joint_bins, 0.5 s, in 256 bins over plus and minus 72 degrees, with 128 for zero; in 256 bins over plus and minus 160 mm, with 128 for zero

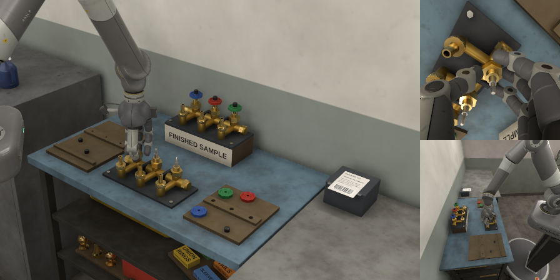R joints -23 33 4 119 -13 32 -50, 473 206 69, 0 0 -100, 30 95 0, 26, tips 0 -22 175, 30 12 175, 0 27 179, -30 12 175. Torso joints 810. Base. Camera 324 -1283 917, 22 85 -48, 97 -24 2

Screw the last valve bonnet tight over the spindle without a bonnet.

106 129 104 129 157 128 208 19 128 128 129 128 127 129 128 126 128 128 128 128 128 128 128 128
